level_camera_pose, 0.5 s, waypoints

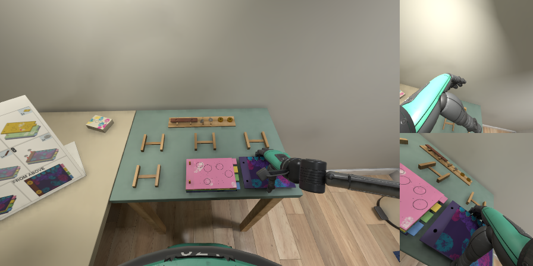R 225 549 278, -4 100 1, -6 -2 100, 96, tips 16 -19 119, 21 114 118, 4 109 124, -13 111 120, -27 103 103. L -59 35 367, 82 51 24, 36 -14 -92, 96, tips 15 12 123, 21 -106 124, 4 -106 125, -13 -107 122, -28 -104 102. Base. Head 0 48. Camera 565, 0 77 64, 100 0 0
R556637319496600501494498600096t500500500i500500500m500500500r500500500l500500500 L485509342582551524536486408096t500500500i500500500m500500500r500500500l500500500 B500500500 E500500

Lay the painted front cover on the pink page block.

R552627319496600502494498600096t496505501m500491502r500494502l499502499 E499500
